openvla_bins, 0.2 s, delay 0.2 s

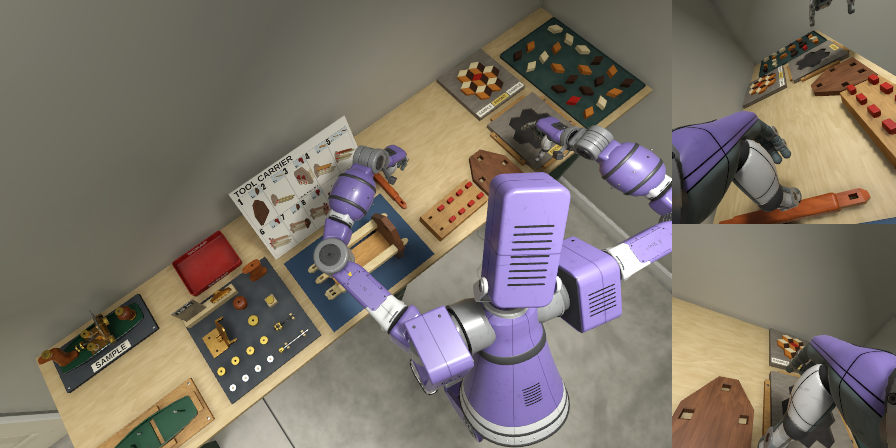R 601 -250 1316, -11 27 96, -30 -93 23, 61, tips 15 -5 124, 15 99 125, 6 44 74, -10 40 66. L 191 -167 1373, 12 40 91, -64 73 -24, 40, tips 15 -19 124, 23 -74 125, 7 -75 125, -10 -40 66. Base. Camera 1349, -8 -36 -93

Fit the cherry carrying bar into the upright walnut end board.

128 128 128 128 128 128 162 128 128 128 128 128 128 128 128 128 128 128 128 119 130 148 130 132 141 107 128 128 128 128 128 128 128 128 128 128 128 128 128 128 128
